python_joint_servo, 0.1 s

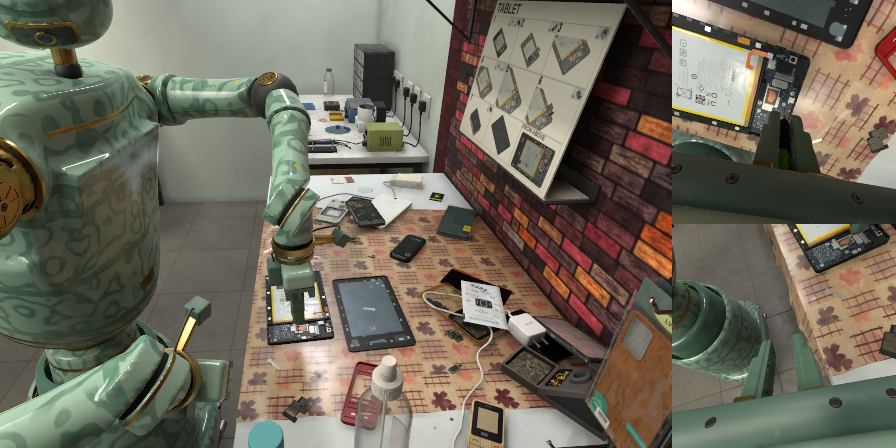R joints 3 61 1 127 124 -91 -33, 358 -242 62, -1 68 -73, 100 1 -1, 20. L joints 112 -9 -115 78 127 -79 121, 473 -94 60, 1 0 -100, 27 -96 0, 10. Torso joints 223. Base. Camera 561 -659 553, -3 87 -48, 100 5 1
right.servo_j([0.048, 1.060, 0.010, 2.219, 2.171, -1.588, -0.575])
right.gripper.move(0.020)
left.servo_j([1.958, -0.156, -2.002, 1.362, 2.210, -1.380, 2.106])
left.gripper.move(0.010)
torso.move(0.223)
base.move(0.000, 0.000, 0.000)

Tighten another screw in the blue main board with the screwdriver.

left.servo_j([1.951, -0.155, -2.005, 1.360, 2.204, -1.376, 2.102])
left.gripper.move(0.000)
